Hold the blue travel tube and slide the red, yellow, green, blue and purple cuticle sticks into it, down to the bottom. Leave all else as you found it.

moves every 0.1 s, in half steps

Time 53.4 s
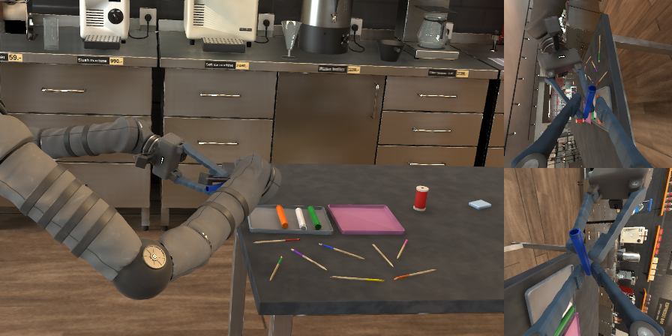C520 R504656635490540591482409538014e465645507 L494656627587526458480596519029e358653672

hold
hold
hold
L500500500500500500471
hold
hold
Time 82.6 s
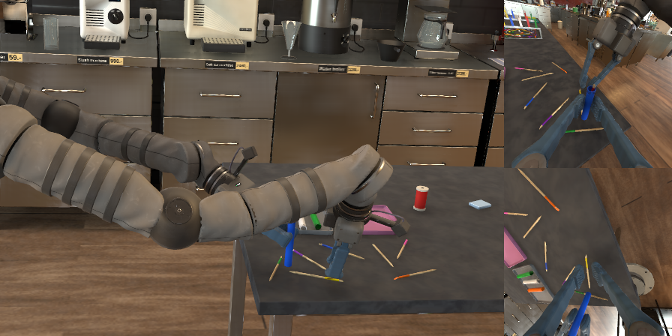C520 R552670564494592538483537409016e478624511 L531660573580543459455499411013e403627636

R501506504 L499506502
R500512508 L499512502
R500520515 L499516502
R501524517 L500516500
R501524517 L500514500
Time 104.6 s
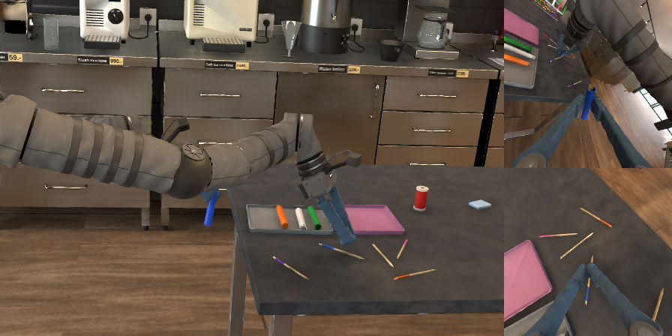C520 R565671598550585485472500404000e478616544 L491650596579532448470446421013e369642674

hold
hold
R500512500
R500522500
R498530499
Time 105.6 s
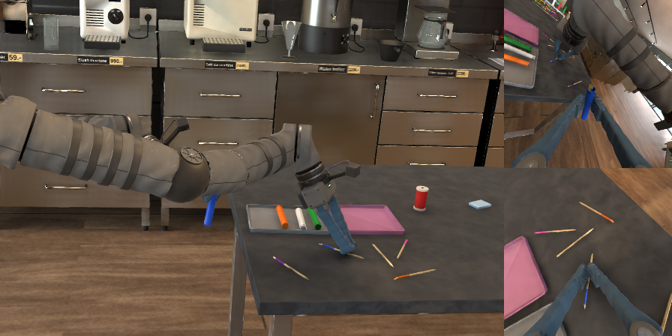C520 R565677598551585485472500404000e477618544 L491650596579532448470446421013e369642674

R490508499
R480508497
R464508496
R452508495
R443508497
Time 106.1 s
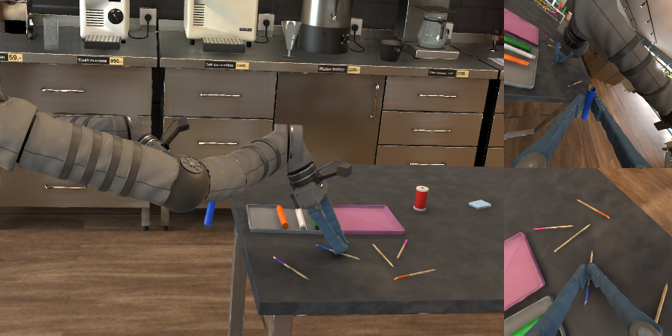C520 R560677598552584485472501404000e478620540 L491650596579532448470446421013e369642674

R439510495
R437508495
R438508493
R435508494
R439508495
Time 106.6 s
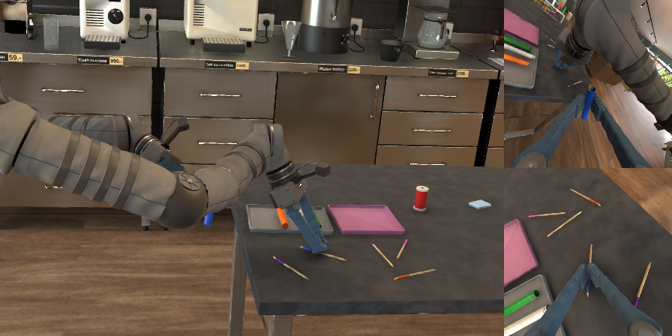C520 R549677597552584486472501404000e477625532 L491650596579532448470446421013e369642674

R443508497
R453508497
R463508498
R476508497
R485506500
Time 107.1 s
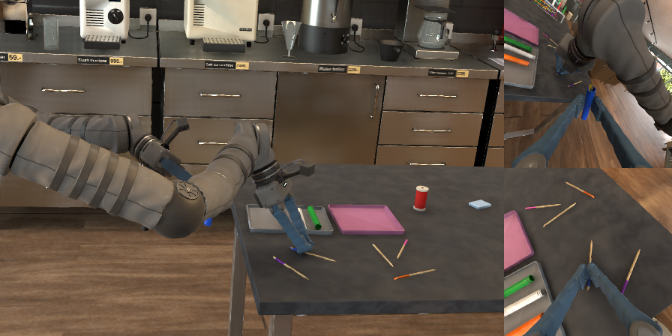C520 R541677596551585486472501404000e477628528 L491650596579532448470446421013e369642674

R492500500
R494490500
R496480501
hold
R500484500
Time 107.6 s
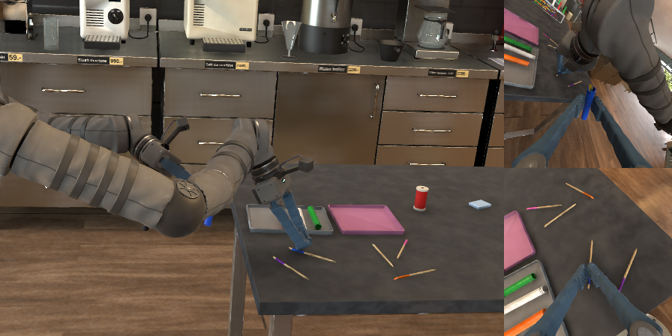C520 R540674596551585485472500404000e477627528 L491650596579532448470446421013e369642674

hold
hold
hold
hold
R502484501504506501500
R502470499508512500540
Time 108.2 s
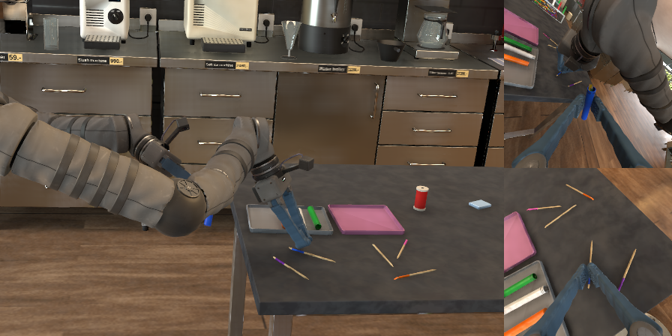C520 R540674596551585485471500404000e477627528 L491650596579532448470446421013e369642674

R504462499518528503540
R503466497526542503540
R505474497534558505540
R503478497538568506529
R505482497540574507500
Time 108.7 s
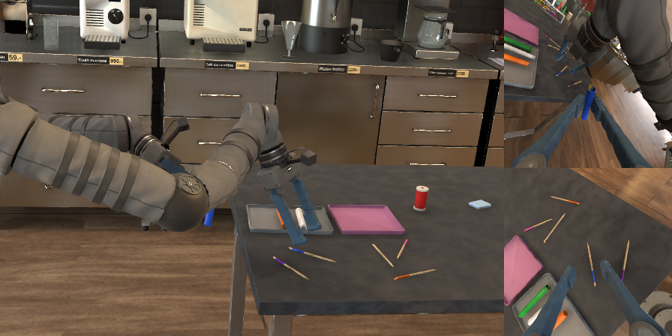C520 R541667596545589487446515417060e478625530 L491650596579532448470446421013e369642674

R505486497540576507500
R505490495540578507500
R505492495537580508500
R505494495535580510500
R505496497533582509500
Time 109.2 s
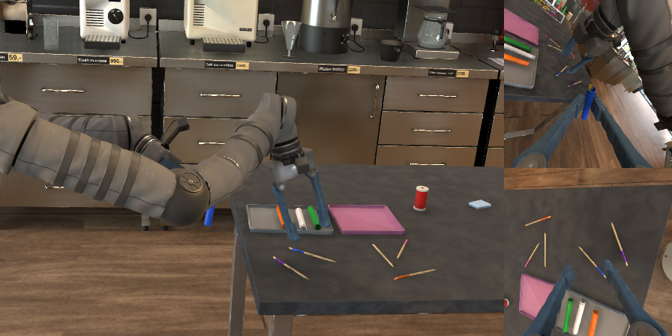C520 R542665595534594490412528462060e478623532 L491650596579532448470446421013e369642674

R503498497530582511500
R505500497528582510500
R505502495526582511500
R505504497526582511500
R503504497523584513500
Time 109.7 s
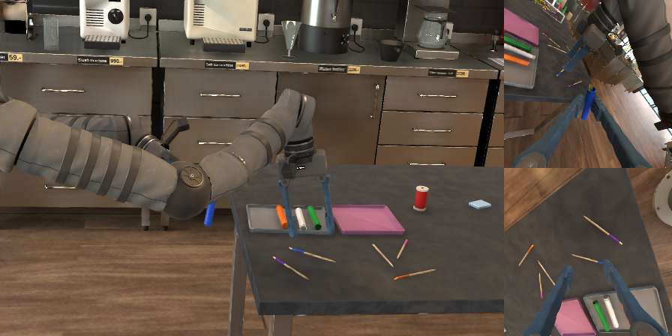C520 R543665594522597493405523519060e478621535 L491650596579532448470446421013e369642674

R503506497521584514500
R503506497519586514500
R505510495517586515500
R505512497515586514500
R503514497512584516500
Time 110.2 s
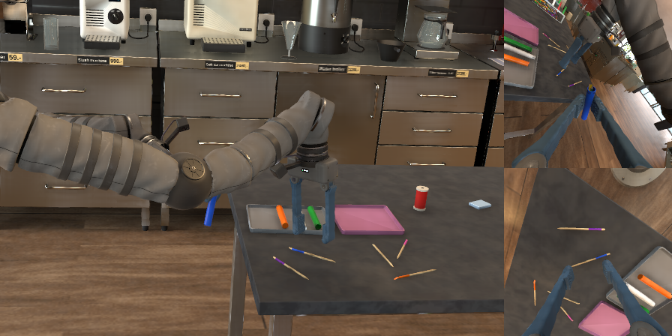C520 R544667593509600497430509571060e479618538 L491650596579532448470446421013e369642674

R502516499508576515500
R503516497507564512500
R502516499504546509500
R500514500503530505500
R500512500501516502500
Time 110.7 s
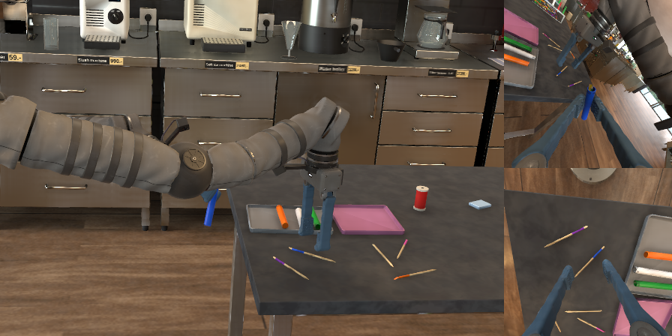C520 R544670593500600500464500593060e479615543 L491650596579532448470446421013e369642674

hold
hold
hold
hold
R500510500
R498522499
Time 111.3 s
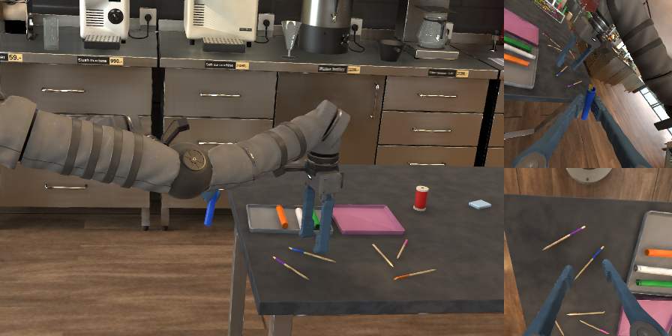C520 R544671593500600500467500594060e479616542 L491650596579532448470446421013e369642674

R498532501
R498536501500502500500
R499530502
R500526500
R500518500
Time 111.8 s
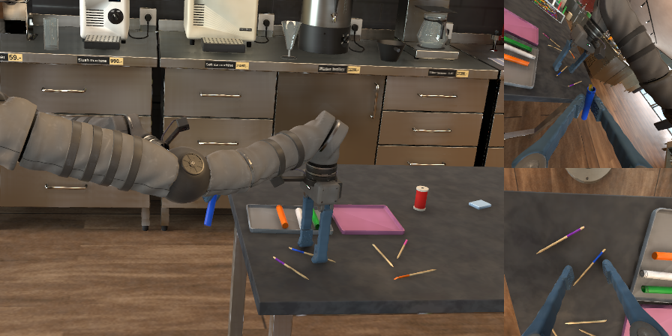C520 R544677593500600500468500595060e478618543 L491650596579532448470446421013e369642674

R500512500500498500500
R500508500500488500500
R500508500500478500500
R500508500500464500500
R500508500500456500500
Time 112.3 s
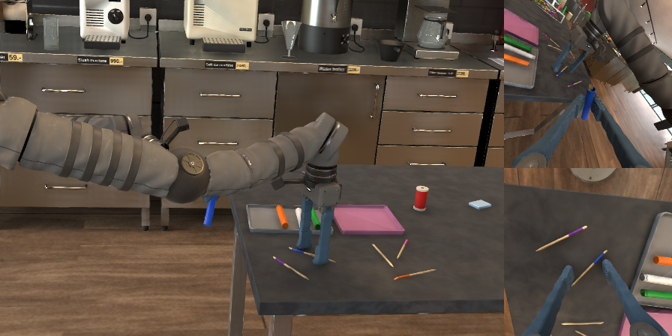C520 R544677593500600500460500592060e478618543 L491650596579532448470446421013e369642674

R500508500500450500500
R500508500500448500500
R500508500500448500500
R501508498500448500500
R501508498500446500500
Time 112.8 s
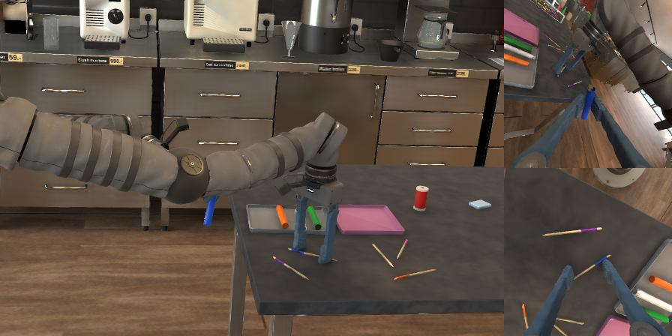C520 R544677594500600500432500574060e478618543 L491650596579532448470446421013e369642674

R499508498500446500500
R500508500500446500500
R499508498498448501500
R499508498500448500500
R500508500500446500500
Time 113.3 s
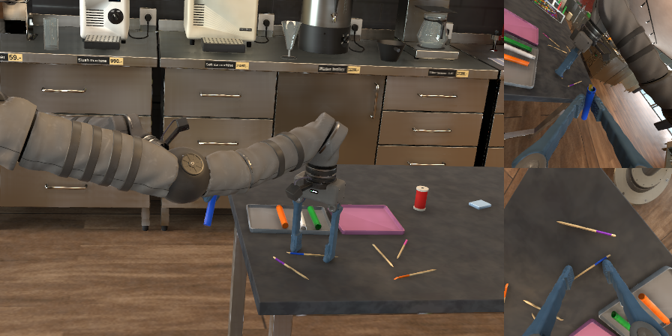C520 R544677594500600500411500546060e478618543 L491650596579532448470446421013e369642674

R501508498500446500500
R501508498500446500500
R500508500500446500500
R500508500500446500500
R500508500500448500500
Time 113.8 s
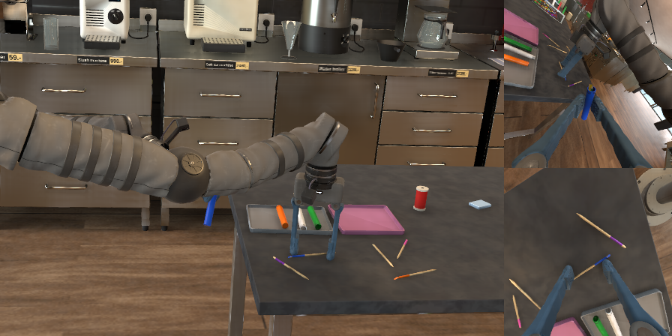C520 R544677593500600500401500513060e478618543 L491650596579532448470446421013e369642674

R501508498500448500500
R501508498500448500500
R500508500500446500500
R499508502500446500500
R499508502500446500500
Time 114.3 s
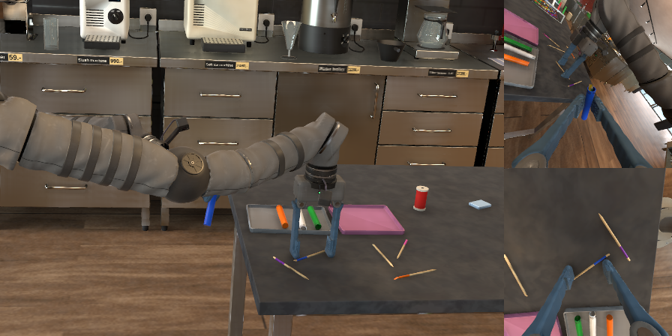C520 R544677594500600500402500478060e478618543 L491650596579532448470446421013e369642674

R499508498500448500500
R501508498500448500500
R501508496500448500500
R500508500500448500500
R498508501500448500500
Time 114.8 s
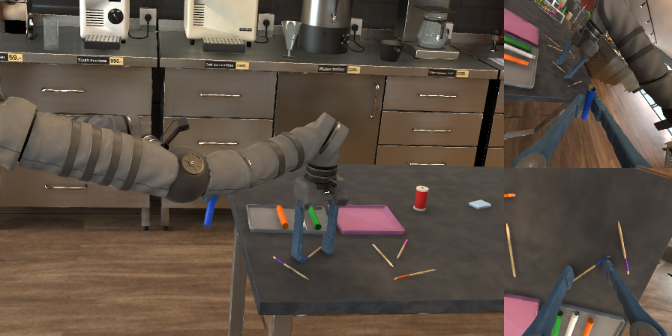C520 R544677593500600500415500447060e478618543 L491650596579532448470446421013e369642674

R499508502500448500500
R498508499500448500500
R501508498500448500500
R501508498500448500500
R502508501500446500500
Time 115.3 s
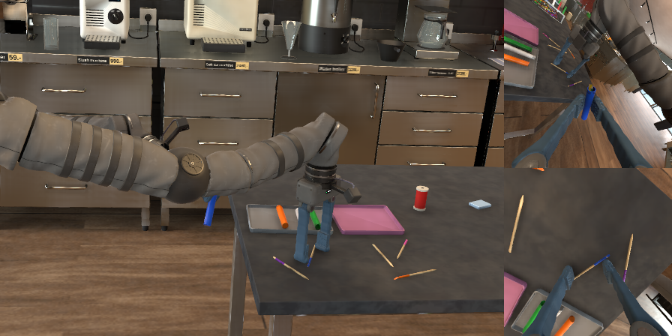C520 R544677593500600500438500421060e478618543 L491650596579532448470446421013e369642674

R500508500500446500500
R501508498500446500500
R498508499500448500500
R501508498500448500500
R500508500500448500500e502498494
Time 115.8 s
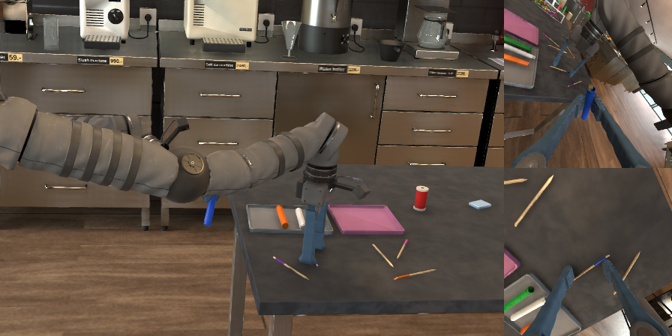C520 R544677593500600500469500405061e478618543 L491650596579532448470446421013e369642674

R500508500500448500500
R498508499500454500500
R498508499500464500500
R500508500500476500500
R501508498
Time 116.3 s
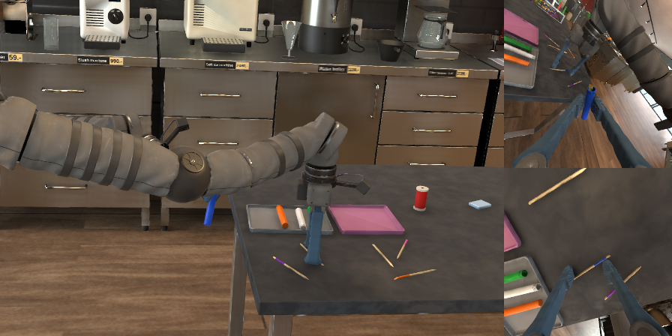C520 R544677594500600500496500400060e478617542 L491650596579532448470446421013e369642674

hold
R501508498
hold
hold
R501488496 L506496502504498499500
R502466494502502501490 L512492503509498498500
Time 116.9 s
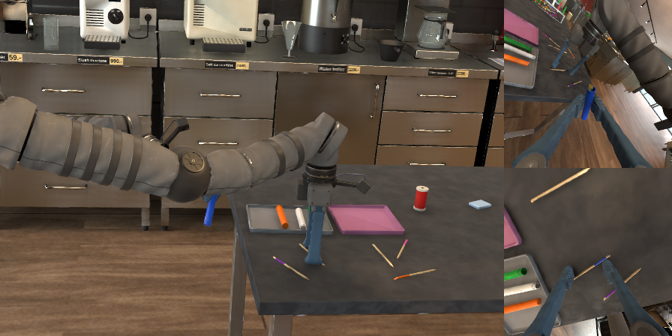C520 R544677594500600500499500400060e478617542 L491650596579532449470447421013e369642674

R503440488504514499490 L533484507518498497500
R505422483511530499460 L557478512524496494500
R507428475515546500461 L583478517529496493500
R509444469518560503500 L600484522533494493500
R509462469520568503500 L611492525533494493500
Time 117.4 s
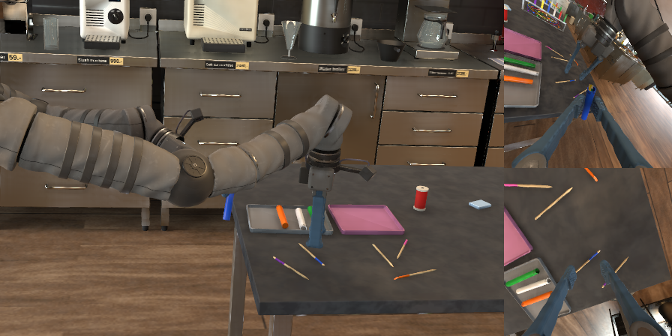C520 R545666590501600506479507403050e480616534 L502647599581537455470460413013e379636671

R507478469521570506500 L615502526533494493500
R507492469523572508500 L617512528533494493500
R506500472525570509500 L615522528533494493500
R505512476524570511500 L611536527534494491500
R501518482523568513500 L605546525531494492500
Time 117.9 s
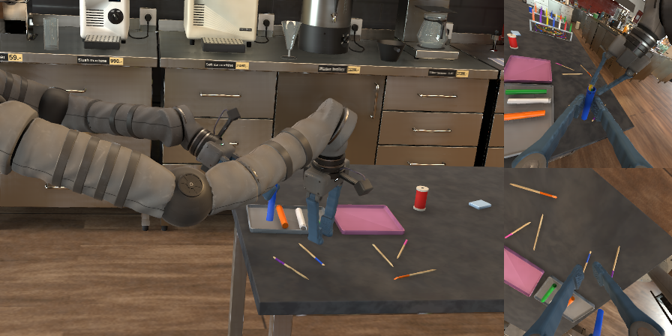C520 R546664584503598520436518425019e480620521 L524649604584542466471482406013e393626661

R498524491521562514500 L590554521529494492500
R496526499519554514500 L572552518525494492500
R494526507514538510500 L548546513518496495500
R493522509509524507500 L529538508512496495500
R495516509 L513526504507498498500
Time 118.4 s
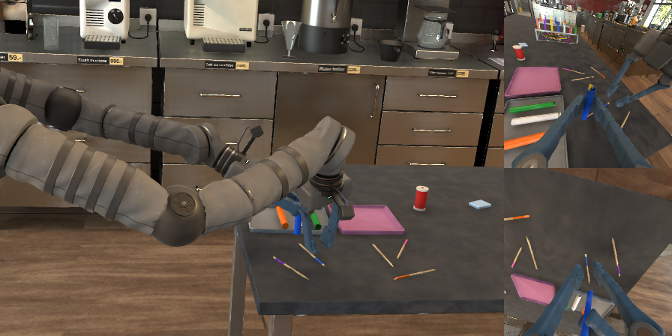C520 R546668584504595530414519453019e478625515 L538658607587542475473498404013e401622647

hold
L502506501
hold
hold
hold
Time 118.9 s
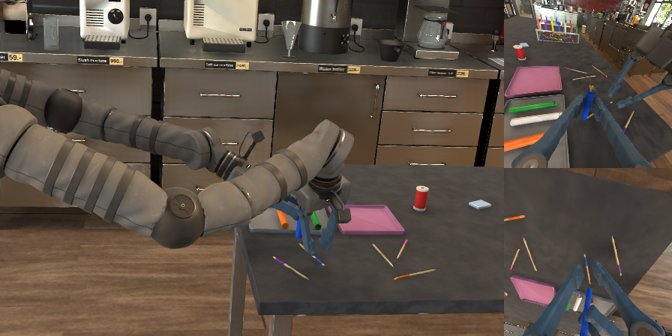C520 R545669585504595531413519455019e478625515 L538660607587542476474499403013e401623646

R501508502 L500506500
R503514505 L500510500
R506522508 L500516500501500502500
R508526508 L500516500
R508526508 L500514500
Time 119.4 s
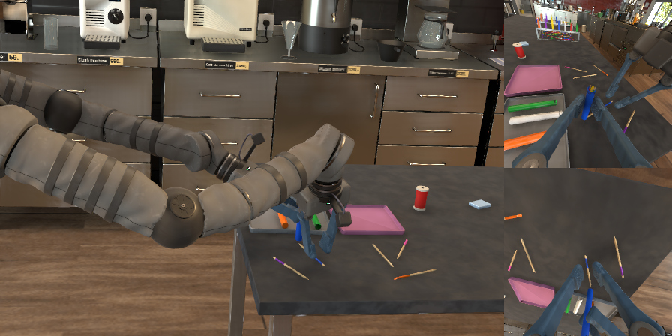C520 R546672586504595531413518455019e478626516 L538662607587543476474499403013e402623645

R509524507 L500510500
R507520506 L500508500
R505514505 L500508500
R503510503
R503506503501500498481 L500506500
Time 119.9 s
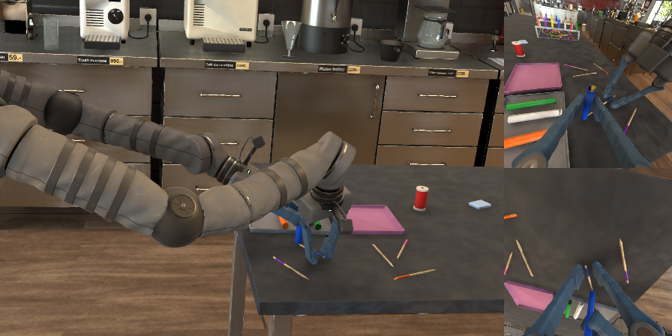C520 R547676587504595531413518455019e477627519 L538663607587543476474500403013e402623644

R502504501
hold
hold
hold
hold
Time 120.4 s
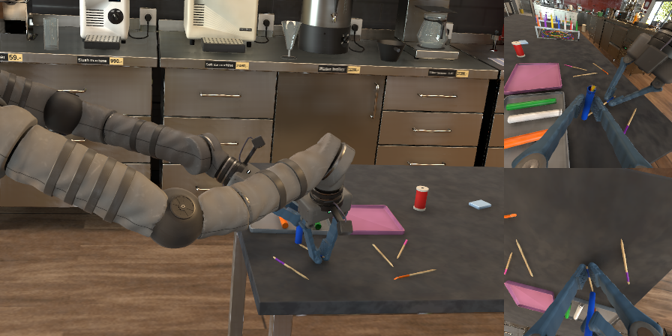C520 R547676587505595531413519455002e477627518 L538663607587543476474500403013e402624644

L500504500
L500494500
R501496496 L500484500
R507476483499498498500 L498472501499500502500
R510450472496496493500 L493462504497500503500e499480525
R512412472490484476500 L487462511492500508500
R511384484482470460500 L482466514488500513500
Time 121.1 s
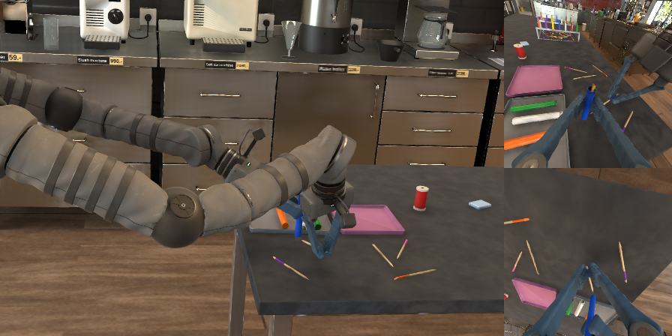C520 R549670584508595530415522453002e478625515 L538659608586544476474498403013e402621647

R506368502475458447500 L476470518485500517500
R501366519472450442500 L474476520483500518500
R496372536474444443500 L473480522483500518500
R494380550476440445500 L473484522483502518500
R491388562477438448500 L471488521483502518500
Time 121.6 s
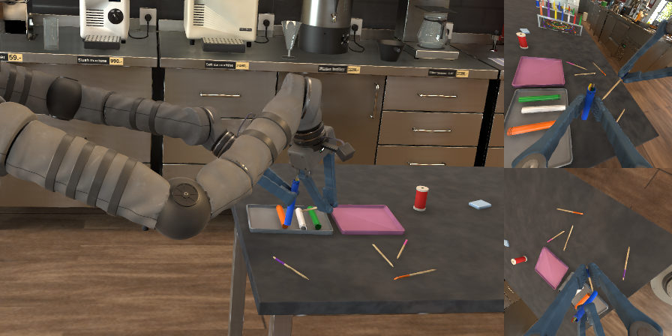C520 R549645587535591522447538425002e480619512 L533654612581551471476484404013e400618654

R488396572478434452500 L471490521484502519500
R486404579477432454500 L472492519484500519500
R484412587478430459500 L472494519484500519500
R484422593479426463500 L472496519483500518500
R481430598478424467500 L472496519483500518500
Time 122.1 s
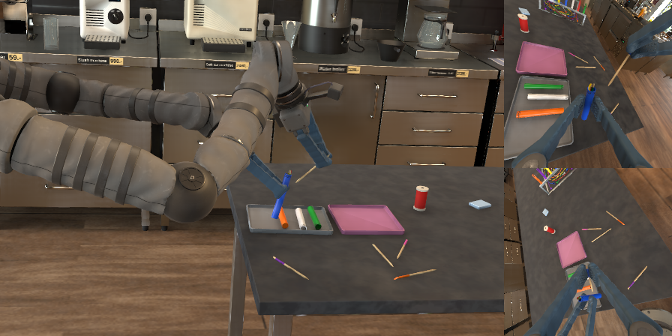C520 R546627602550582528498534406002e482615519 L527653616575557465478471407013e398616660

R477442604476422473500 L474498520483500518500
R474452607478422475500 L474500520485502517500
R470468608476422481500 L476502518485502517500
R464482606475422485500 L477502516485502517500
R461498597476428489500 L482502514488500513500
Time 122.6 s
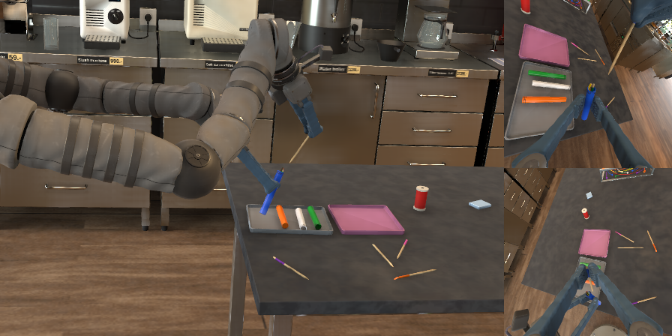C520 R541618623544580540550515415002e482609532 L522653619568560458482459411013e396616663

R459508582479438494500 L485502510491500510500
R465516559486456498500
R471516538492472500500 L495500503497500503500
R482514520496486499500 L498500501
R489508509
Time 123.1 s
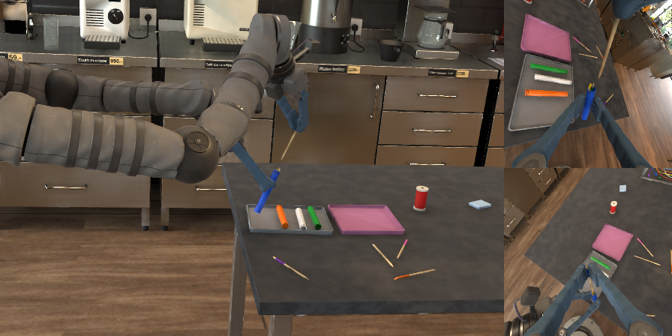C520 R535620634533584544574506433002e481607541 L520653620565562456484455412013e396616663

hold
hold
hold
R502502501
R504504501502500499500
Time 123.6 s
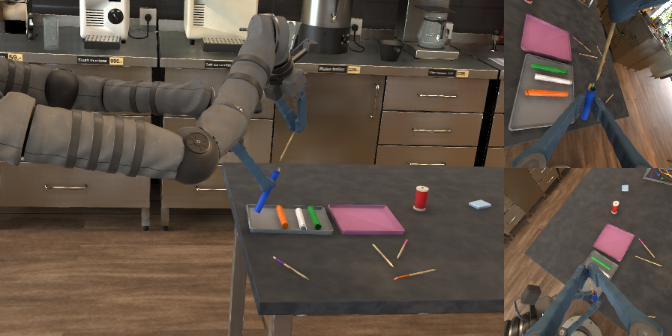C520 R534621635533583544574505433002e481608541 L520653621565562456484454412013e396616664

R501508498
R497514495
R492520492
R488526490
R487532488
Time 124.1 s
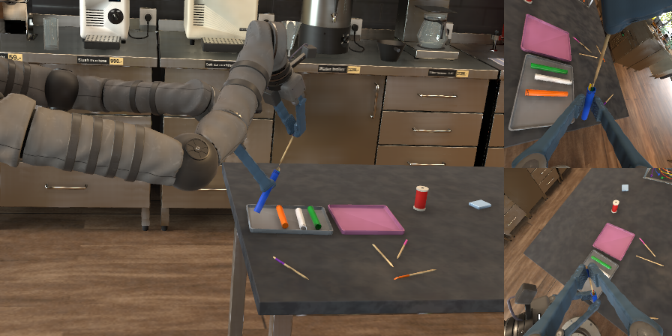C520 R534623634534583545574506433002e481610539 L520653621565562456484454412013e396616664

R483536485
R482540483
R479544480e493538473
R477548479
R477550479499500502500
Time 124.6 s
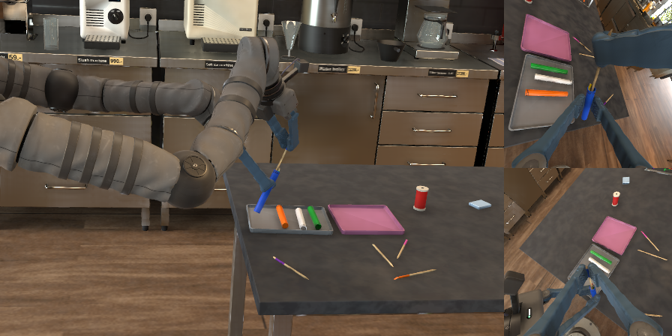C520 R530631631534583545574506433002e480617533 L520653621565562456484454412013e396616664

R479550480
R480542482500500500510
R487530488500500500509
hold
hold
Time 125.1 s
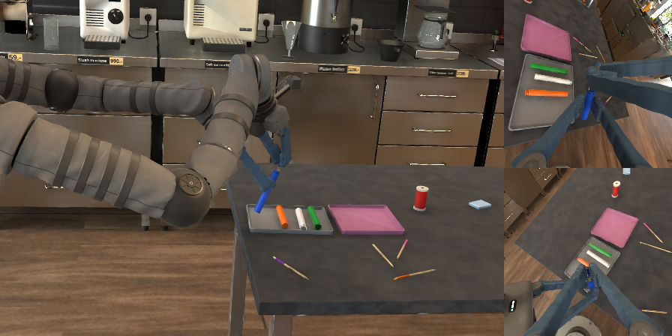C520 R527639627534583545574506433013e479622528 L520653621565562456484454412013e396616664

R498502499
hold
hold
hold
R502472501
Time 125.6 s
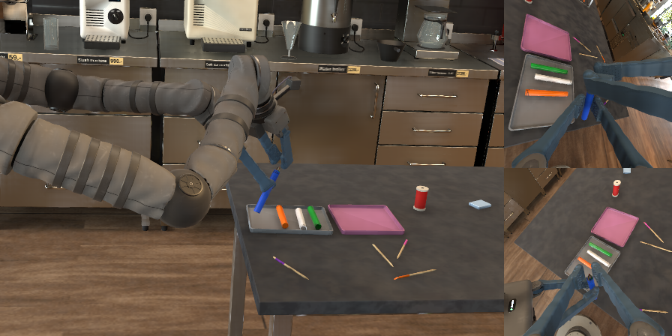C520 R527639627534583545574506433015e479622528 L520653621565562456484454412013e396616664

R505446497
R504432487494496500500 L495498503
R503442468487490503500 L490496507e491494516
R504478435474480505500 L477494514
R506516404464472509500 L467492520
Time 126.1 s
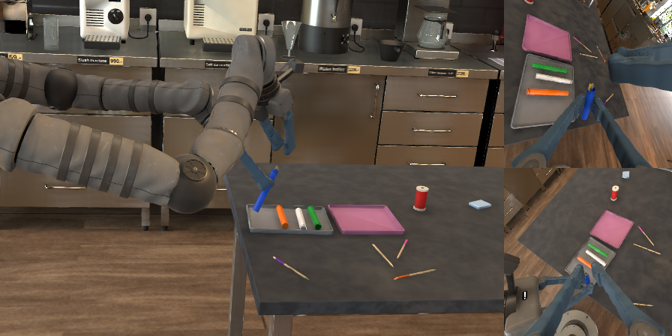C520 R527629624531585542577503436015e481615528 L519652621565562456484455412013e394615666

R511556378457466511500 L457490527
R512584368457462513540 L453488528
R513604364458462515540 L452488530
R512616366460462518540 L452488530
R513622373460462518540 L452488530
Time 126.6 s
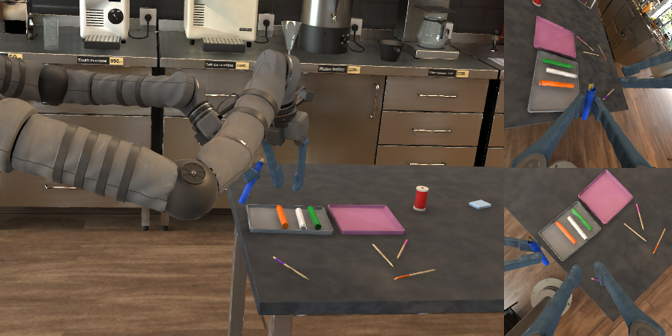C520 R529645599516596522590495457039e482615517 L510650627565562456484455412013e387615675

R513624379462462518521 L455488529
R511618395466466519500 L460488526
R508604413472470517500 L467490520
R506582440480478513500 L477494514
R504556464487486509500 L487496509
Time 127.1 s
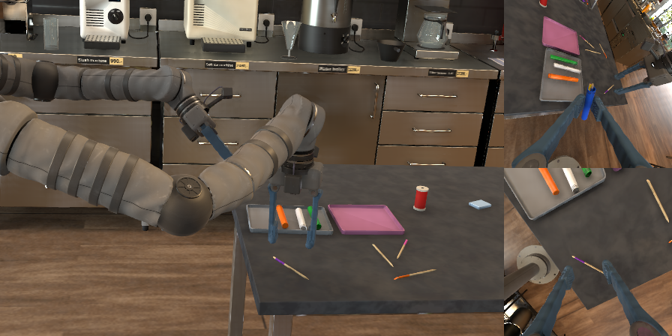C520 R532666579502600503598499479060e480619513 L503648632565562456484455412013e380615682

R501534482
hold
R501506498
hold
hold
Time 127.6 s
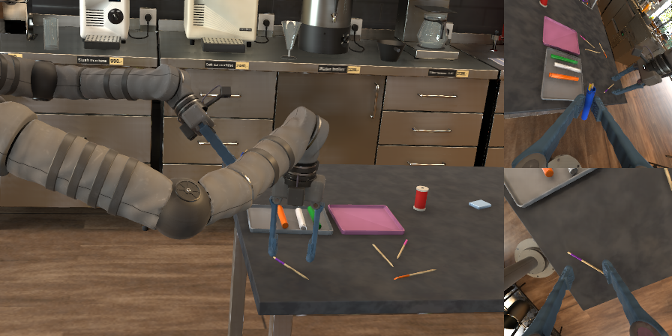C520 R532671577500600500598500482060e480621514 L502648632565562456484454412013e380615683

hold
R500510500
R500520500e493518504
R500532500
R500536500
